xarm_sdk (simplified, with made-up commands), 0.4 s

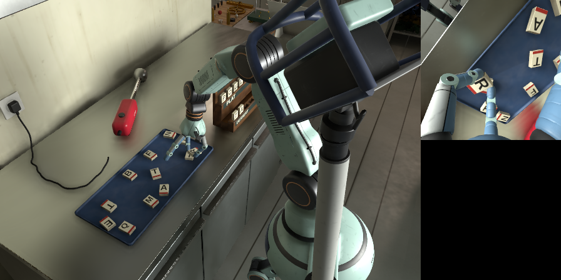R 404 -180 69, 9 20 -98, 100 0 9, 92, tips 0 -24 146, 98 57 127, -21 13 147. Base. Camera 42 705 971, 23 -71 -66, -96 -29 -1
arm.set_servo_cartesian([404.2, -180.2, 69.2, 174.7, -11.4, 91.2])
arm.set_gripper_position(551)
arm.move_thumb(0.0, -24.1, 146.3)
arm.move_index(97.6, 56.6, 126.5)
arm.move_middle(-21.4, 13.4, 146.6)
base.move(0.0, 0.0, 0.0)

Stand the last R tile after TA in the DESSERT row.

arm.set_servo_cartesian([354.9, -274.4, 103.5, 167.6, -26.9, 69.8])
arm.set_gripper_position(463)
arm.move_thumb(0.0, -17.6, 143.3)
arm.move_index(97.4, 56.2, 126.0)
arm.move_middle(-15.5, 4.4, 143.0)
